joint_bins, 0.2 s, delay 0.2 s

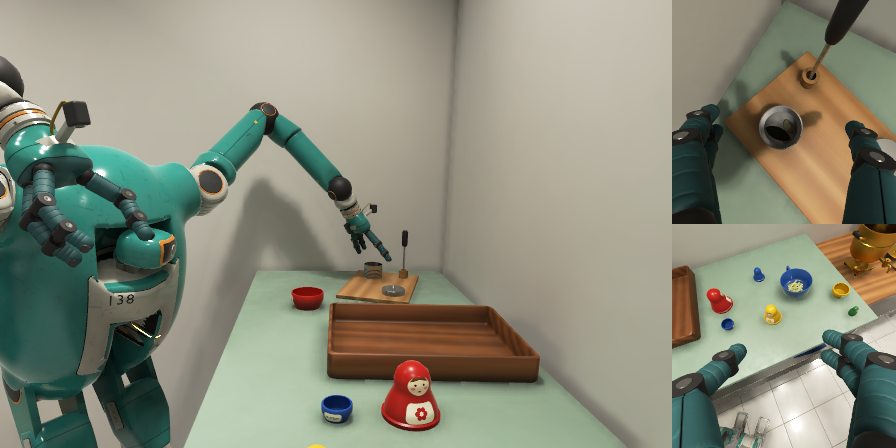R joints 68 89 -11 132 84 -83 139, 465 -249 304, 68 19 -71, 26 -97 -1, 79, tips 0 -49 145, 12 47 147, -12 47 147. L joints 47 134 -78 111 -103 29 -9, 283 711 93, 25 47 -85, 88 -47 1, 126, tips 0 75 146, 12 -74 146, -12 -74 147. Torso joints 444. Base. Camera 944 -537 404, -53 83 -16, 84 54 2

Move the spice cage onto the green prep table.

127 128 127 128 127 129 128 161 128 128 128 128 128 128 128 128 128 154 126 112 128 122 139 125 255 128 128 128 128 128 128 128 128 128 129 128 128 128
